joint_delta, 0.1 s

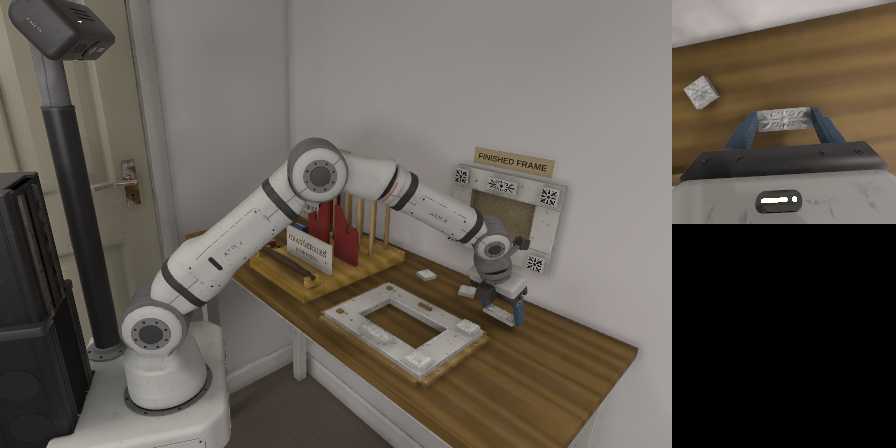R joints 7 42 77 17 40 -38, 784 -49 38, 40 14 -90, 33 -94 0, 75. Torso joints 364. Base. Camera 184 -736 564, 26 89 -36, 96 -28 2

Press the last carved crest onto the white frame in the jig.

R489440576508487487490 B500500500
